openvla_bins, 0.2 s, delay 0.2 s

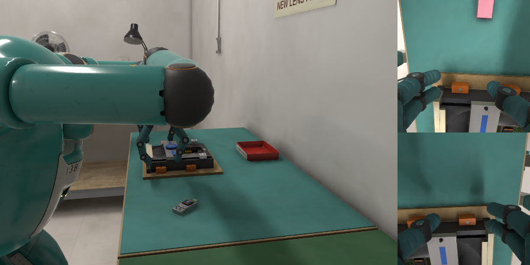R -91 63 798, 0 97 25, -98 5 -18, 56, tips 0 -37 145, 12 36 147, -12 36 147. L -127 13 990, 0 97 25, 98 -4 17, 55, tips 0 37 145, 12 -35 147, -12 -35 147. Base. Camera 324, 0 -97 -26

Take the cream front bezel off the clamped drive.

127 128 136 128 128 128 113 128 128 128 128 128 128 128 128 128 129 132 122 128 128 128 112 128 128 128 128 128 128 128 128 128 128 128 128
